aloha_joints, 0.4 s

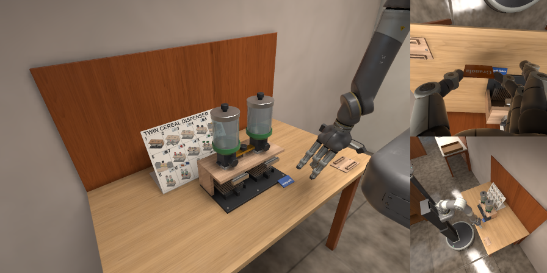R joints 50 50 12 129 -3 -10 -126, 418 -235 131, 24 0 -97, 1 100 0, 65, tips 0 -45 176, 30 96 176, 0 43 178, -30 102 174. Torso joints 920. Base. Camera 56 525 678, 76 -45 -48, -54 -84 -8
[0.879, 0.870, 0.202, 2.248, -0.044, -0.172, -2.196, 0.42, 0.000, -0.045, 0.176, 0.030, 0.096, 0.176, 0.000, 0.043, 0.178, -0.030, 0.102, 0.174, 0.920, 0.000, 0.000, 0.000]

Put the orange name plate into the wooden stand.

[0.542, 0.791, 0.172, 2.349, 0.155, -0.248, -2.034, 0.33, 0.000, -0.035, 0.174, 0.030, 0.096, 0.176, 0.000, 0.027, 0.175, -0.030, 0.108, 0.170, 0.920, 0.000, 0.000, 0.000]
